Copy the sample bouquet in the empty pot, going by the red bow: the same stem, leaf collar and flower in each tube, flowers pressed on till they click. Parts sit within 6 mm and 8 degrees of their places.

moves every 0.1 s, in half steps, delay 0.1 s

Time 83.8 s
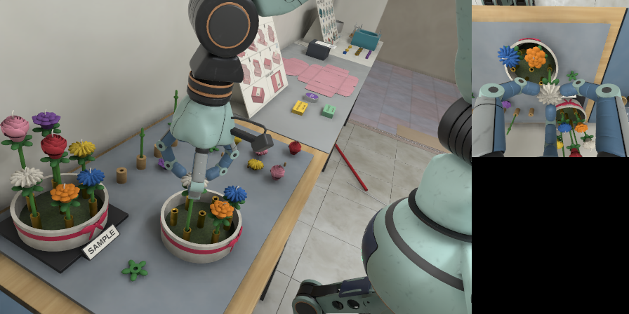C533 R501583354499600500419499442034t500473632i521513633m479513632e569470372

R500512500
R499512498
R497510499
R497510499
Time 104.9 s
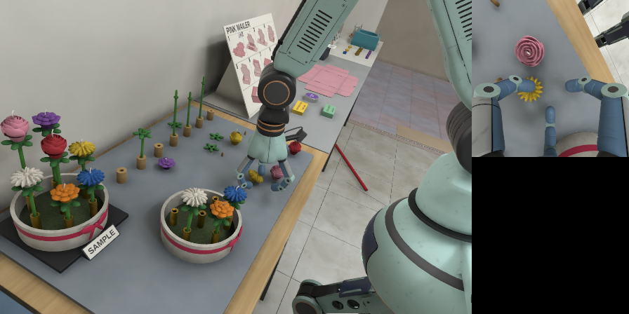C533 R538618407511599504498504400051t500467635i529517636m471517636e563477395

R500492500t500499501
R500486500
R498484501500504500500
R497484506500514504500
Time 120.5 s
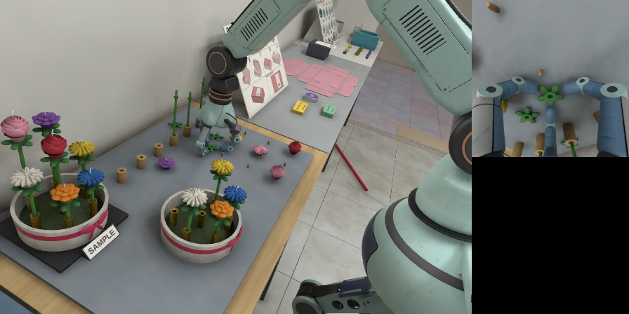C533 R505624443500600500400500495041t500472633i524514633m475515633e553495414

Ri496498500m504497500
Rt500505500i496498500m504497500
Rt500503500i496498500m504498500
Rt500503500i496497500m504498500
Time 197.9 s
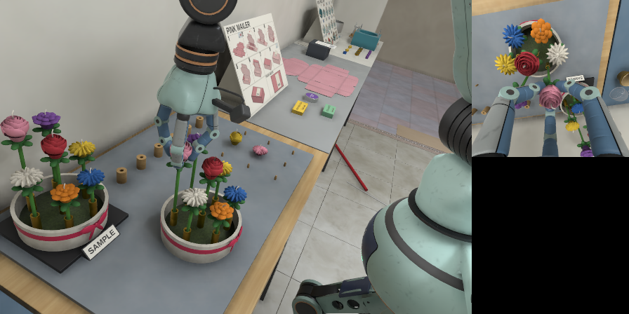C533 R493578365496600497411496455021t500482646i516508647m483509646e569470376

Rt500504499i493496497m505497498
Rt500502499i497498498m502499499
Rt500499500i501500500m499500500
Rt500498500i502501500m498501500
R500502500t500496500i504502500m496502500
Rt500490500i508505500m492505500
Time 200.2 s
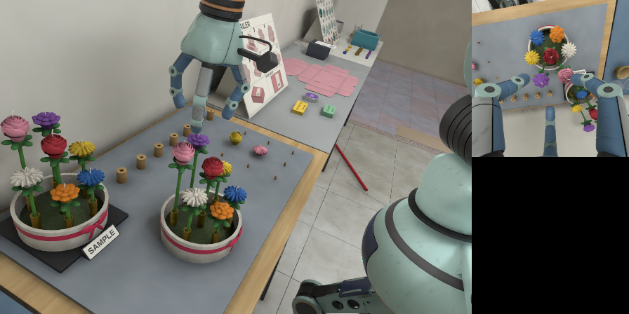C533 R503559376497600498411496455074t500454647i539522647m461522646e586461380

R562478578
R562482578503500496500
R561486576503500496500
R554492568
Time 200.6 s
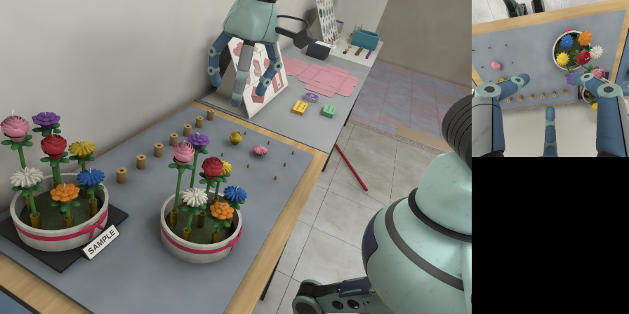C533 R516554394499600499411498455074t500454647i539523647m461523646e597458382

R543500556504500498500
R530510539
R515514519
R506512508
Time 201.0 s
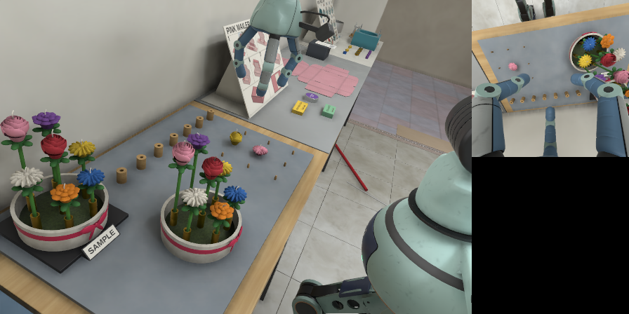C533 R525555404499600500411499455075t500454647i539523647m461523646e601457382

hold
hold
hold
hold
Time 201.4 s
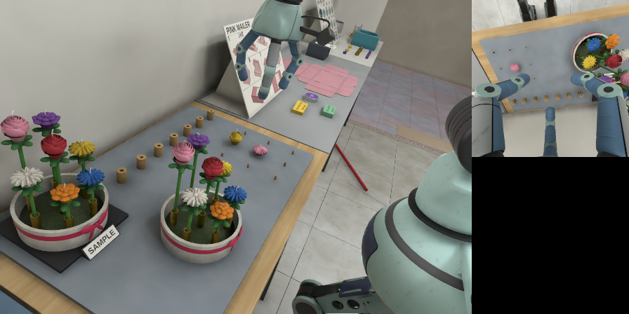C533 R525556405500600500411500455075t500454647i539523647m461523646e601457382

hold
hold
hold
hold
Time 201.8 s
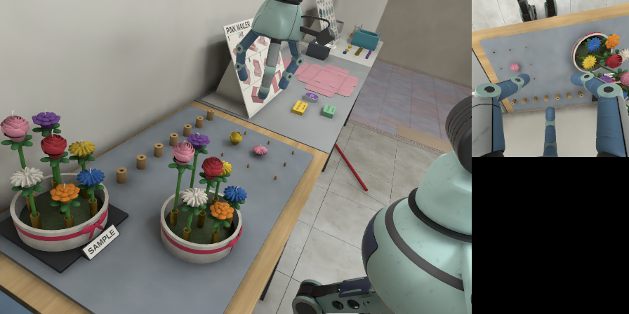C533 R525556405500600500411500455075t500454647i539523647m461523646e601457382

hold
hold
hold
hold
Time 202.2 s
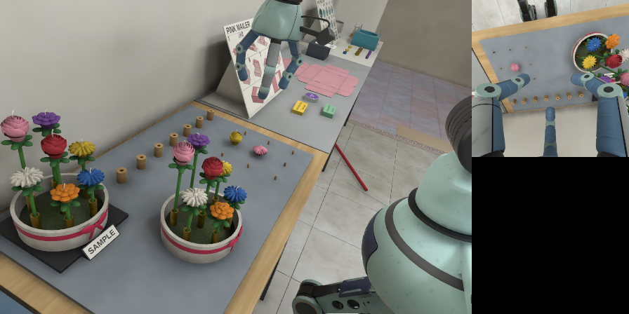C533 R525556405500600500411500455075t500454647i539523647m461523646e601457382

done
